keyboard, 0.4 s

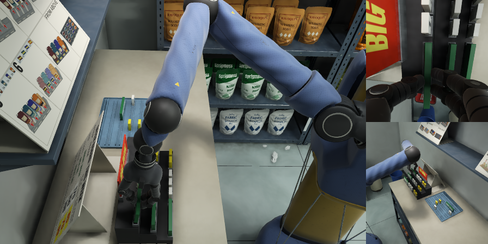R -99 863 529, -14 99 -6, 99 14 -1, 7, tips 0 -15 177, 15 15 178, -15 16 178. Base. Camera 1037, 3 70 71, 100 -5 0

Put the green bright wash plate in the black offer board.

> a6 f8 s5 i3 q1 l6 x7
